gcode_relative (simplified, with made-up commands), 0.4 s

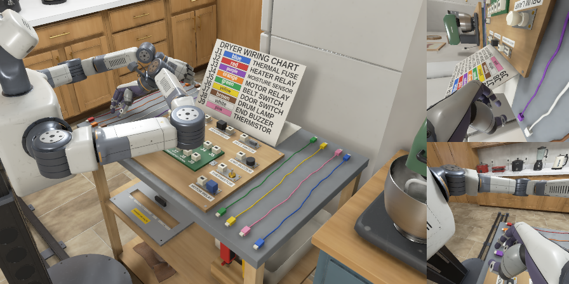R 333 85 126, -64 -11 -76, -17 99 -1, 14, tips 15 23 124, 16 62 124, 6 43 74, -10 40 66, -21 39 60. L 715 204 88, 75 10 -65, -13 99 0, 10, tips 15 -29 125, 16 -64 126, 6 -44 75, -9 -40 66, -21 -39 60. Base. Camera -27 -1065 789, 46 68 -57, 82 -57 -2

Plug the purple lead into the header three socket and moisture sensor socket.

T1 G91 G1 X-12.8 Y31.1 Z-58.5 A-0.2 B0.2 C0.3 S7.6
T1 M100 (thumb) 0.0 0.7 0.4
T1 M100 (index) -1.1 4.8 1.6
T1 M100 (middle) 0.0 0.0 2.0
T1 M100 (ring) 0.0 0.0 1.0
T1 M100 (little) 0.0 -1.0 1.0
T2 G91 G1 X52.5 Y9.5 Z-34.7 A0.3 B-2.2 C1.1 S9.9
